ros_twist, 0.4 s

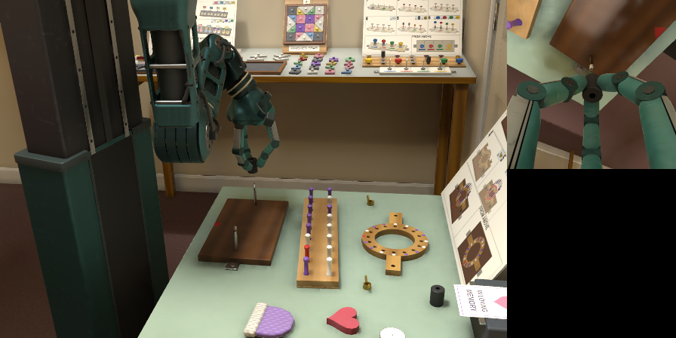R 55 289 117, 0 0 -100, -92 -38 0, 16, tips 0 -15 152, 14 8 152, -15 9 152. Base. Camera 603 -717 595, -44 81 -40, 89 46 -5

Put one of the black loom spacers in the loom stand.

twist: {linear: {x: 0.010, y: -0.004, z: -0.026}, angular: {x: 0.00, y: 0.00, z: 0.00}}
gripper: {position: 0.001}
thumb: {thumb_x: 0.000, thumb_y: 0.000, thumb_z: 0.000}
index: {index_x: 0.000, index_y: 0.000, index_z: 0.000}
middle: {middle_x: 0.000, middle_y: 0.000, middle_z: 0.000}
cmd_vel: {linear: {x: 0.000, y: 0.000}, angular: {z: 0.000}}
